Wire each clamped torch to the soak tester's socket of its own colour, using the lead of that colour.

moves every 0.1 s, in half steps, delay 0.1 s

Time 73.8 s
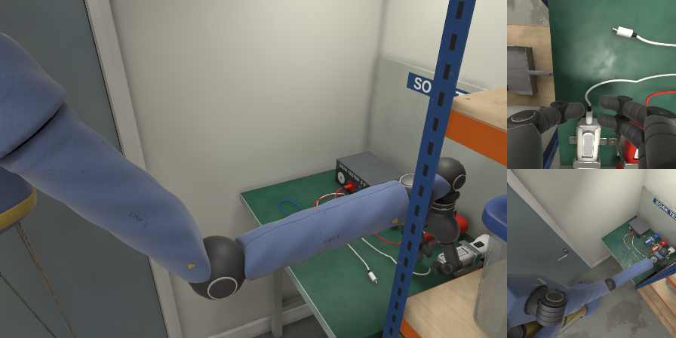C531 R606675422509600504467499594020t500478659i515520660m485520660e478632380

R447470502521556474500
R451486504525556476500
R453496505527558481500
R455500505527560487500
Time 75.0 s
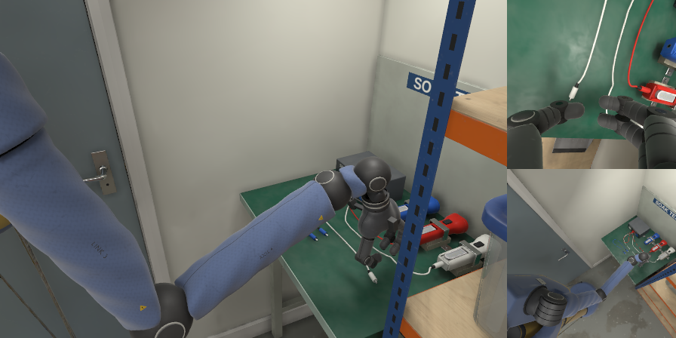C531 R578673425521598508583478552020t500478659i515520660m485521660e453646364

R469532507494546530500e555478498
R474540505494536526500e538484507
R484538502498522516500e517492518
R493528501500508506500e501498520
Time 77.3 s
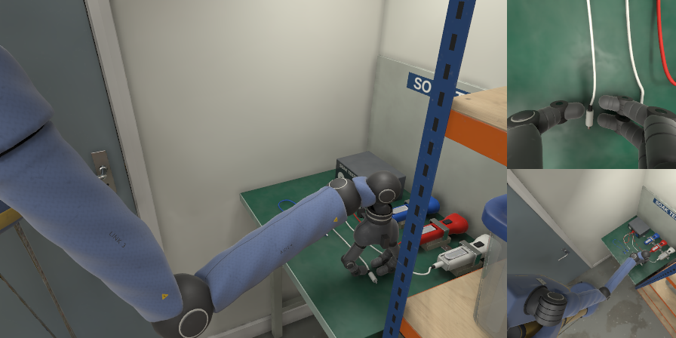C531 R572688427500600500598500522020t500478659i515520660m485521660e463642366

R498504499
R496504500
R498496499
R498496499
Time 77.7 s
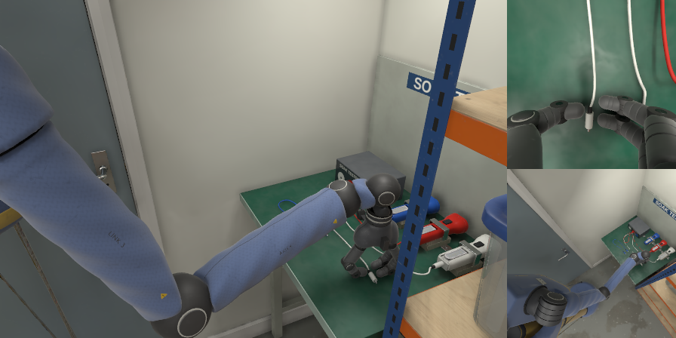C531 R572689427500600500598500522020t500478658i515520660m485521660e462643366

hold
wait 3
Rt500503500i500499500m500499500
R496496500t500506500i500495500m500495500
hold
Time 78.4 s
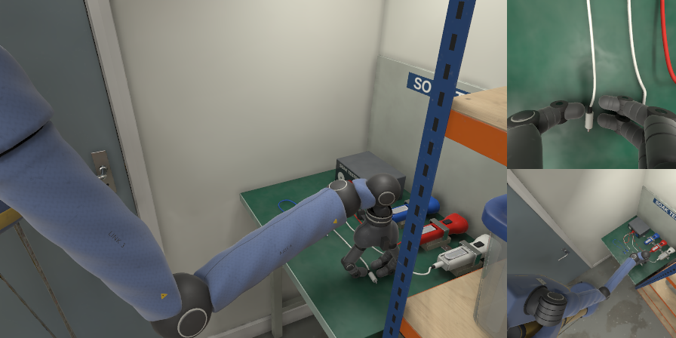C531 R572689427500600500598500522020t500478658i515520660m485520660e462643366

R498498499t500504500i500495500m500495500
Rt500503500i500495500m500495500
Ri500495500m500496500
Rt500503500i500495500m500496500
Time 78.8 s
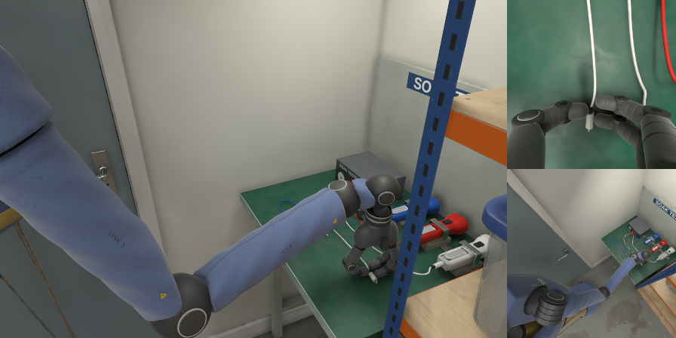C531 R572689427500600500598500522008t500484658i515514660m485515660e462643366

Rt500498500i500495500m500501500
Ri500495500m500501500
Ri500495500
Ri500495500
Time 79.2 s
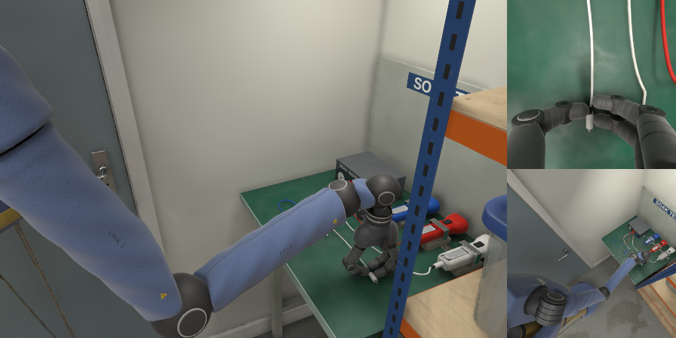C531 R572689427500600500598500522006t500484658i515509660m485514660e462643366

Ri500495500
Rt500506498i500497498m500496499
Rt500513493i500492494m500490495
Rt500520488i500486490m500484491
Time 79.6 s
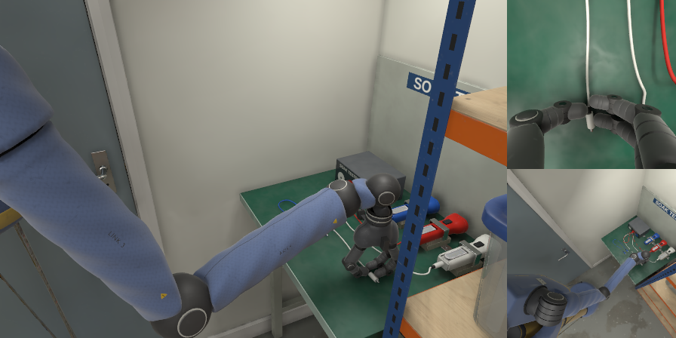C531 R572689427500600501598500522004t500483658i515505660m485514660e462643366

Rt500519488i500485490m500484491
hold
hold
Rt500515491i500488493m500487494
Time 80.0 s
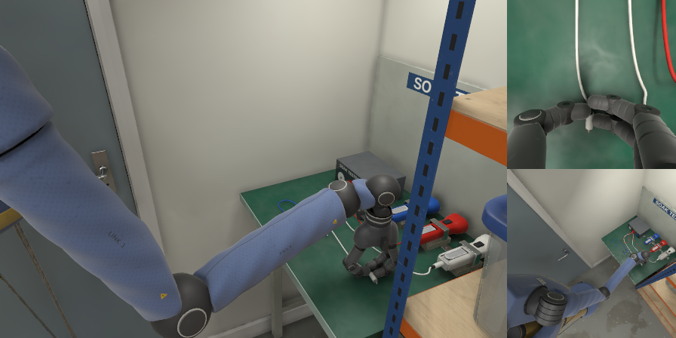C531 R572690427500600500598500522000t500488657i515504659m485511658e462643366

Rt500511493i500491495m500490496
Rt500508496i500493497m500492498
Rm500492497
Rt500510494i500492495m500491496
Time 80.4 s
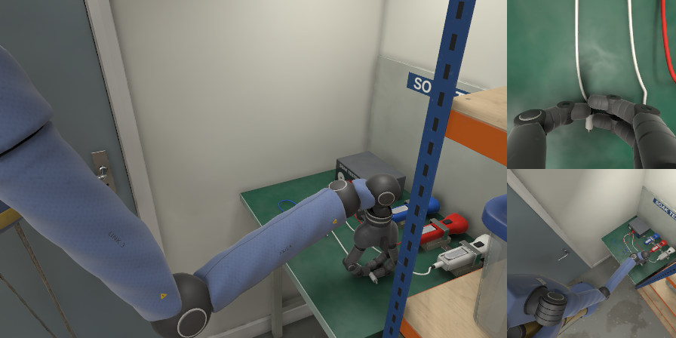C531 R572690427500600500598500522000t500487658i515504659m485512659e462643366

Rt500513492i500489493m500488494
R496488500t500514492
R497472503501500498500
R494454515502492490500t500512493i500490494m500489495
